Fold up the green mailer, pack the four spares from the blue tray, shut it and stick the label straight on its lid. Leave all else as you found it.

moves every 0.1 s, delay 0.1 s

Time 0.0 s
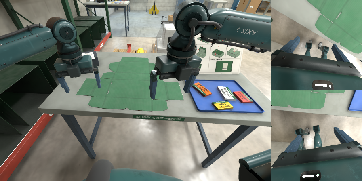C542 R528566320500600500597500524110e601523305 L447578340499600499597501524110e400533283

hold
B502502497
B506508489
B512515477
B517522466
B522527458
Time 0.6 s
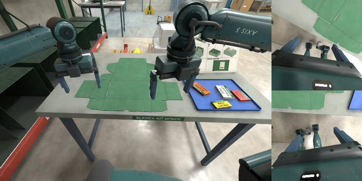C542 R528566320500600501597500524110e601523305 L447578340499600499597501524110e400533283

B525530453
B527532450
B527532450
B525530453
B522526459
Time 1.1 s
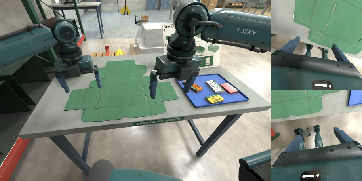C542 R528566320500600500597500524110e601523305 L447578340499600499597501524110e400533283

B517521467
B512514477
B505507489
hold
hold
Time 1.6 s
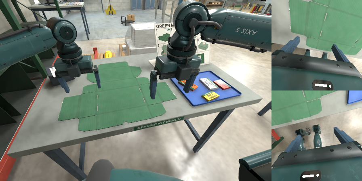C542 R528566320500600500597500524110e601523305 L447578340499600499597501524110e400533283

hold
hold
hold
R500507519502511503460
R499515538504521507460
R500519546505526508460
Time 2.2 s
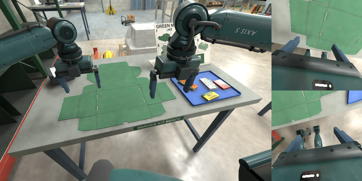C542 R528567325497600503599503514103e602525305 L447578340499600499597501524110e400533283

R500518546506526508460
R499517546506526508460
R500517546506526508460e499507502
R500517546506527509460e497506503
R500517547506527509460
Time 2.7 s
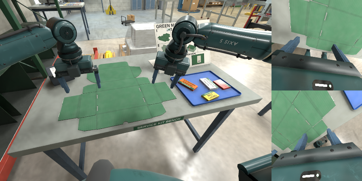C542 R527577349486598516593518468058e602530306 L447578340499600499597501524110e400533283

R500517547506526508460
R500517547506526508460
R501517546506526509465
R501517546506526509500
R501517546506526508500
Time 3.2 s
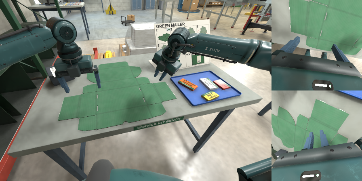C542 R528585374483593533564536432013e596535311 L447578340499600499597501524110e400533283

R501516544506526508500
R501512536506527508500
R501507525506525508500e489503506
R501503512504516505500
R500500504
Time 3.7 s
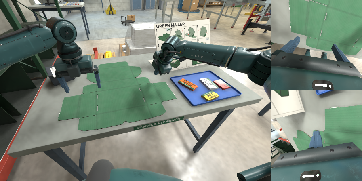C542 R528592392488587548522549416000e589538315 L447578340499600499597501524110e400533283

hold
hold
hold
L500500501
L500501504502501500500
L500502507504503499500
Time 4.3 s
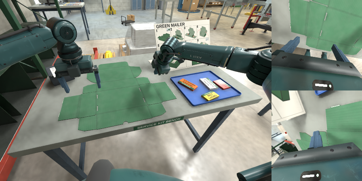C542 R528592393489587548520550416000e589538315 L447578341499600500597501523110e400533283

L500504511505504498500
L501504515507505498500
L501505519509506499500
L500505522512508499500
L499505526514510499500
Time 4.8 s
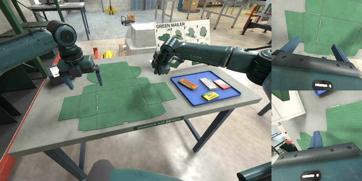C542 R528592392489587548520550416000e589538315 L447580349503599515599495512110e399535283

L498503530516512499500
L497502532517513500500
L497500534519514502500
L497498536522516504500e495505496
L497496537524518506500
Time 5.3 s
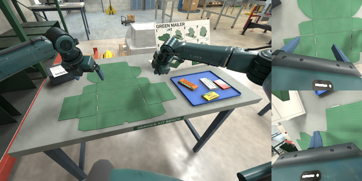C542 R528592392489587548520550416000e589538315 L446581367508589544599498485110e398540282

R500501500 L497492537525519508500
L497490536526521510500
R500500500 L497487534528522513500
L498484531530522516500
L501481526531523519500e494512494
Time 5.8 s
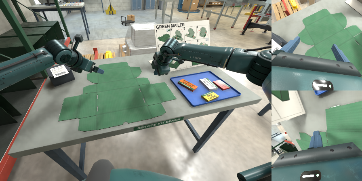C542 R528593392489587548520550416000e589539315 L445576385517562577583533455110e395544280

L503475522534524524500e494512494
L505468518536524531500e496508496
L510462512537523537500e498504498
L515461505536521540500e499502499
L520464499535520541500
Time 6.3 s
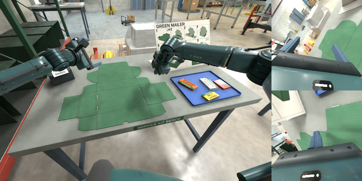C542 R528592392489587548520550416000e589538315 L449558394532521593523593471110e393546278

L524468494535519543500
L527475488535519544500
L530482483535520545500
L530491480535520545500
L530501477534520546500
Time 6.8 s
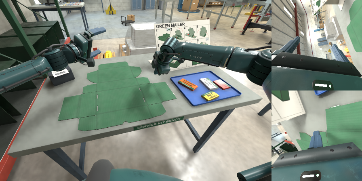C542 R528592392489587548520550416000e589538315 L464547387559500581447576538110e393546278

L528510476533520546500
L523517475532520546500e500501500
L518526476530520545500
L511533478529520545500
L504536480528521545500e499498499
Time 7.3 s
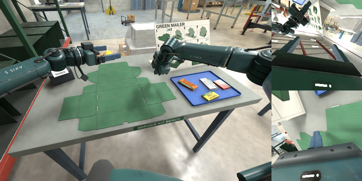C542 R528592392489587548520550416000e589538315 L475557374578520559443486581110e393545278

L496538482525521544500e499499499
L489540486523521543500e500499500
L483539489521520541500e499498499
L477537492518519540500e500499500
L472534495516519539500e500497500
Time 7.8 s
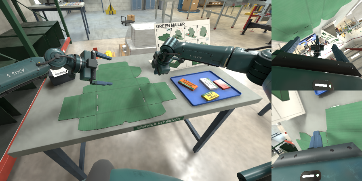C542 R528592392489587548520550416000e589538315 L468578367567558546511431572110e392544277

L468530497514518538500e500497500
L465526499512516536500e499497499
L463521501510515534500e500499500
L463516502507513532500e501499501
L464512503506512530500e501498501
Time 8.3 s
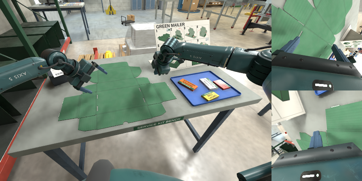C542 R528592392489587548520550416000e589538315 L450591366533583545572447545110e392544277

L466508503505511527500e500498500
L468505502504509524500e500497501
L470502502503507522500e499499499
L473500502502506520500e500499500
L477499502501505517500e501499501
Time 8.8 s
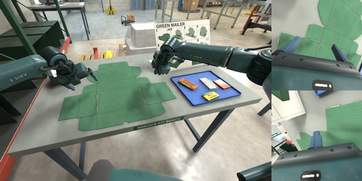C542 R528592393489587549520550416000e589538315 L433593368503588548594482529110e392543277

L481499502501504514500e501501501
L485498502501503511500
L489499501500502508500
L493499501500501505500
L497499500
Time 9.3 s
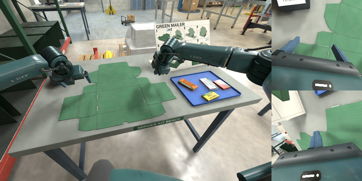C542 R528592392489587548520550416000e589538315 L425592368489587549597499523110e392542278

hold
L500500500500500500500
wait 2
R499504500 L499504500500500500460
R498508501 L498509501500500500460
R497510501 L498512502500500500460
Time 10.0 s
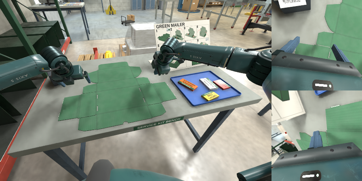C542 R528593393489587548520550416000e589539315 L425593368488587549597500523102e392543278

R497509501 L498511502500500500460
R497509500 L498510501500500500460
R497510500 L497510501500500500460
R497510501 L498511501500501500460
R497509501 L498511501500501500460
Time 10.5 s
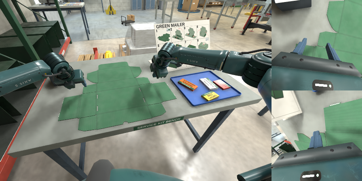C542 R526598393489587548520550416000e587541316 L424599369489587549597500523057e393545277

R497509501 L498511501500500500460
R498509501 L498511502500500500460
R498509501 L497511502500500500466
R497509501501500501500 L497511501
R498513500 L499514500
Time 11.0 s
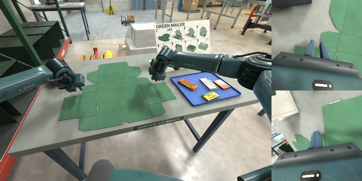C542 R525603394489587548520550416000e585543316 L422605370489587549597500522012e393548278

R500516500500500500500 L500516500
R500512500 L500511501
R499504498 L499504499
R497504489 L497504489
R495504478 L495504478
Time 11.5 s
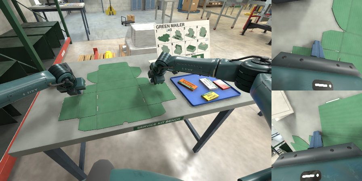C542 R524607393488586550519551416000e585545316 L422609370489586549598500522000e392550277

R493504470 L493504470
R492505469 L492504468
R493504471 L492504469
R493505470 L492504469
R494505471 L493504469
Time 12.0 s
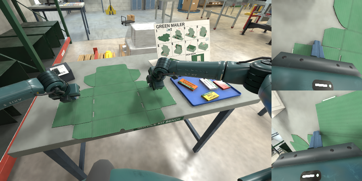C542 R521607380488586550519552417000e591545313 L419609356489586550598500522000e382549266

R494505472 L493504470
R495505477 L494504476
R496503483498499500500 L495502483497499500500
R498493492e501493500 L497492493
R497479496498500500540e500487501 L501480499498500499500
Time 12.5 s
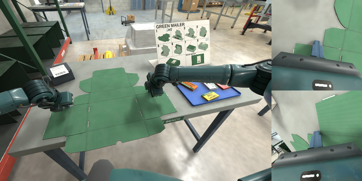C542 R518607369488586550520551416000e593544312 L416609345489587549597500523000e377548259

R492468483496500499540e499482502 L520479500496501493500
R486468462493500498540 L541489496492503487500
R482479447493500498540 L551494495490504484500
R481492441493500498540 L551494496490504484500
R481500438492500498540 L551496495490504484500
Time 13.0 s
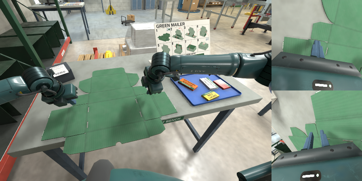C542 R512594352490590542521543412033e591537314 L433601344507592538597484520000e382546266

R480502438492500498540 L551497496490504483500
R480503436492500498539 L551500496489504483500
R480506437492500498500e471501512 L550504497489504483500
R481514441492500498500e467505512 L549511498490504483500
R482522448493500499500 L545516499491503485500
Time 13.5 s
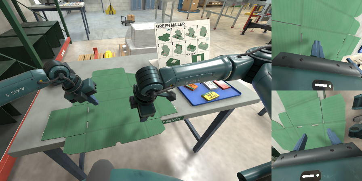C542 R502596319493595529522530407078e577538319 L460601342538591518589459519000e392553275

R488524471500500500500 L528519500494502490500
R495522496507500502500 L510518500
R498521508511500503500 L500513500
R498519509511500503500 L500506500
R499512506
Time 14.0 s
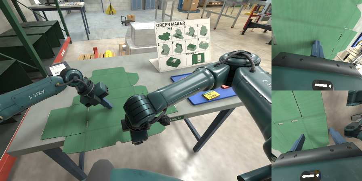C542 R498606311491593536521538410085e570545321 L470607342549586511584450520000e396558277

R499505503
R500501501
hold
R500499501 L499506500
R498492503 L499510500
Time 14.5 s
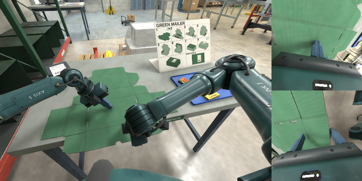C542 R497608312490591539521540411085e570545321 L470607342549586511584450520000e396558277

R496485505501501500500 L500513500
R496480506 L500514500
R496477508500501500486
R496478510498501500500
R497480511496501500473
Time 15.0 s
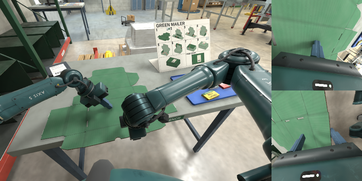C542 R496599314492592538521539410076e570540322 L470607342549586512584449519000e396558278

R496484514493501499500 L500513498
R495488516489501498478
R496493516486501498500
R497497514485501497481
R498503510485500497500
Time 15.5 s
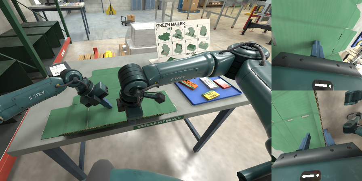C542 R495593319496598518522518404036e571537321 L470607342550586513584449519000e396558277

R499509507486500497480
R500518504489500498500
R500526502493501498478 L500510498498500501540
R500529501496501499500 L500496498498500501540
R501526501 L495480498498500502540
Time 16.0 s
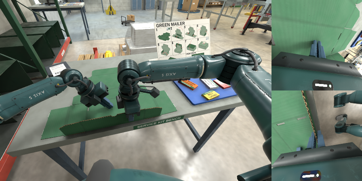C542 R494600320499600501522502403003e570542321 L471606342550586512584449519013e396557278

R502524498 L478470501499500502540
L464466508500500501540
L455470510500500500540
R502523499497501499500 L453472511500500500540
R502519500496501502500 L451476514499500500536
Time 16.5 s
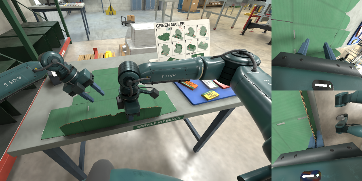C542 R494600321499600502523503403003e570542322 L453589345549587512584450520058e389550274

R503514500496500506500 L450482516
R504508501496500510500 L449488518
R505503502495500511500 L451492518
R505504502496500508500 L462495515
R501504500 L475498510
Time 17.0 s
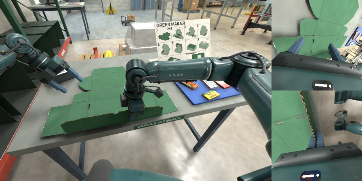C542 R496599321490599499524501403003e577543319 L427582352549586511584450520085e388545273

L488500505
L497500503
L500501501
hold
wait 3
L501501501
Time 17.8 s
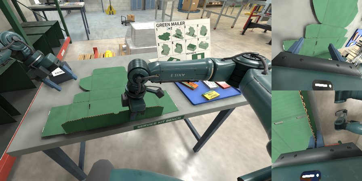C542 R496599321489599499524501403003e577544319 L424582354549587511584450520085e388545274

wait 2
L500501500
hold
R500504499498500503504 L501510500
L502527500
L502540500e501514497
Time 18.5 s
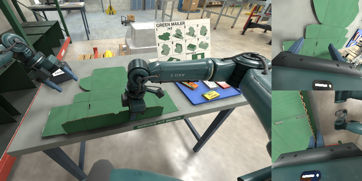C542 R496599321488599498524501403003e577544319 L425587354548587511584450520085e388547274

L502543500
L511534502
L526520506
R500506499499500501500 L529508507500500503494
R500510499499500498500 L518506505499500508500
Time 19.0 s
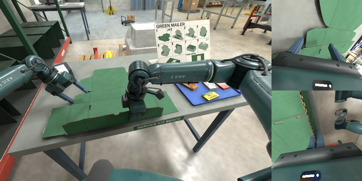C542 R496601321489599499523501403003e577544319 L432603355547588511585452520081e392554276

R498512499500500497500 L509507502497500513494
R497516499501499495500 L507509500495501515500
R497520499501499492500 L508509501495501516494
R497523499501499492500 L507508502495500516500
R497523499501499493500 L509506504495500516494
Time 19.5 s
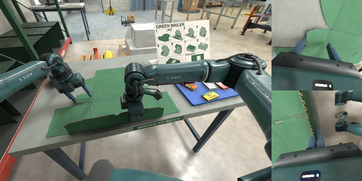C542 R496602322495600500522501402002e574544321 L433607357518598505596482522072e400549283

R500501502500500500500 L499502502500500499500
L500499500502500491494
L498499498
L503498500500500499494
hold
